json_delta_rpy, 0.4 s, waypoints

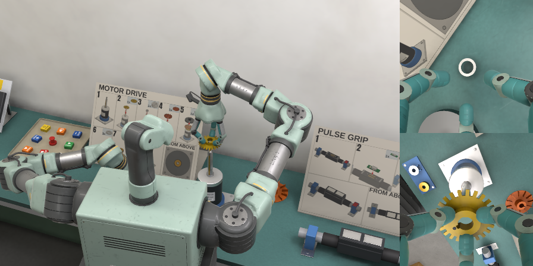R 495 -62 1093, 0 0 -100, 46 -89 0, 28, tips 0 -23 145, 19 10 145, -18 11 145. L 490 181 882, 48 -25 -84, -51 -86 -3, 44, tips 0 30 147, 26 -15 147, -26 -15 147. Base. Camera -916 -349 2258, 76 17 -62, 22 -98 -1

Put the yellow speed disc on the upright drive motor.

{"right": {"position": {"x": 0.0, "y": -2.6, "z": -37.8}, "rotation": {"roll": 0.6, "pitch": -0.1, "yaw": -1.7}, "grip": 0.09, "thumb": {"thumb_x": 0.0, "thumb_y": 9.2, "thumb_z": -3.9}, "index": {"index_x": -12.8, "index_y": -6.3, "index_z": -6.0}, "middle": {"middle_x": 11.0, "middle_y": -8.0, "middle_z": -6.0}}, "left": {"rotation": {"roll": 0.1, "pitch": 0.0, "yaw": 0.0}, "thumb": {"thumb_x": 0.0, "thumb_y": -0.8, "thumb_z": 0.7}, "index": {"index_x": 0.2, "index_y": -0.3, "index_z": 0.1}, "middle": {"middle_x": -0.3, "middle_y": -0.2, "middle_z": 0.1}}, "base": {"forward": 0.1, "left": -0.1, "turn_left": 0.0}}
